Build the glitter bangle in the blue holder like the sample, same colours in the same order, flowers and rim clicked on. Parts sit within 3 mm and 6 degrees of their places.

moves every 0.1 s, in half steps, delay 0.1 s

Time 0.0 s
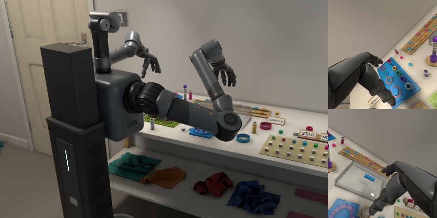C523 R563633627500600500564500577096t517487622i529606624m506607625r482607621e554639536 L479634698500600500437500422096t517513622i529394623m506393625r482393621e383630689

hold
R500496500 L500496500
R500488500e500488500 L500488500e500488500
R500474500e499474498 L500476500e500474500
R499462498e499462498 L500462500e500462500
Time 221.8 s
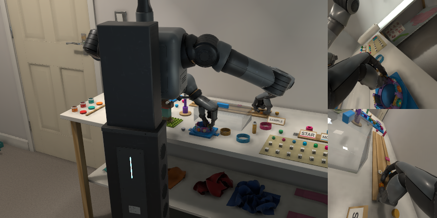C523 R621681656500600500445500583005t517531608i525561610m506544575r487540566e603607560 L547671608512599494413514547000t516464623i524444625m506455563r486457556e441612659

Ri500494500 L494512496500530500500t504490497
Rt500497499i500499499 L492504494501534502500i499510496
Rt500501499i500498498m500500499 L488500496501536502500
R500498500t501503498i500498497m500500497r500500498 L489500497499536503500
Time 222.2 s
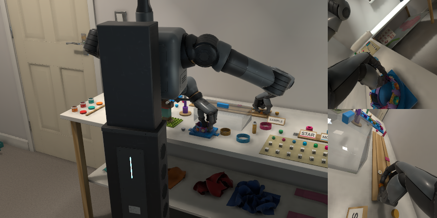C523 R621680656500600500445500583002t517531608i525556610m506544575r487540566e603607560 L546674607511599492425514564000t517463623i524444625m506455563r486457556e448601663

R499480504i500497498r500500497 L491500497499536503500
R497466516t501504499i500495498m500500497 L490498495500536500500
R490466545t500505499m500500497r500500497 L488498496500538500500
R482478573500498500500t500506498i499494497m500500497r500500497 L487500498498536501500e511518490
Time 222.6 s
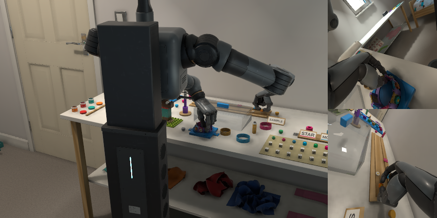C523 R621677657500600500445500583002t518531607i525556609m506544572r487540564e604606561 L544674606509599489445514582000t517463623i524444625m506455563r486457556e456592665

R483486577499496498500t501507497i500493497m500500497 L489500499498536501500
R488490561m500500497r500500497 L491500499500532500500
R493494530 L495498497501520502500t502490496
R496496508500500500500m500500497r500501497
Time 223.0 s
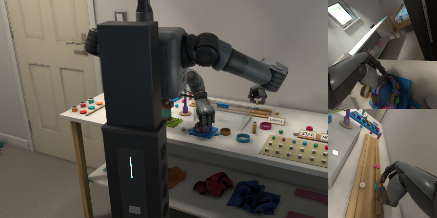C523 R618673672500600500443500582002t517531608i525556609m506544568r487540560e602607574 L542674606506599487468514594000t517463623i524444625m506455563r486457556e458596663

hold
Lt503490497
Rm500501498r500501499
hold
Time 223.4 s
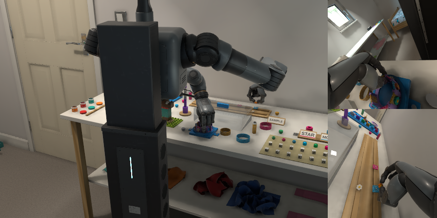C523 R617673673500600500443500582002t517531608i525555610m506544565r487541558e602607575 L541674605504599487471514595000t516464623i524444625m506455563r486457556e459596662

hold
hold
hold
hold
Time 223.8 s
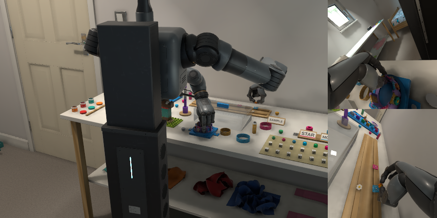C523 R617673673500600500443500582002t517531608i525555610m506545563r487542557e602607575 L541674605504599487471514595000t516464623i524444625m506455563r486457556e459596662

hold
hold
hold
hold
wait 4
